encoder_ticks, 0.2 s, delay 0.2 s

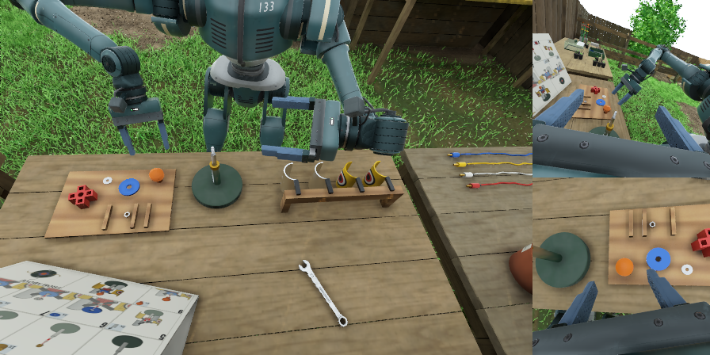R joints 112 64 -118 131 -110 57 50, 429 -205 919, 44 19 -88, 39 -92 0, 76. L joints 51 28 -15 89 -63 87 -42, 486 112 1117, -9 -99 -15, -99 7 9, 110. Torso joints 342. Base. Camera 833 96 1462, -55 3 -84, -9 99 10
3323,2777,702,3540,795,2700,2620,76,2627,2371,1880,3060,1327,3038,1572,110,342,0,0,2048

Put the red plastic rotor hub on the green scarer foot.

3333,2868,657,3388,878,2632,2382,76,2630,2371,1880,3060,1327,3038,1575,110,341,0,0,2048
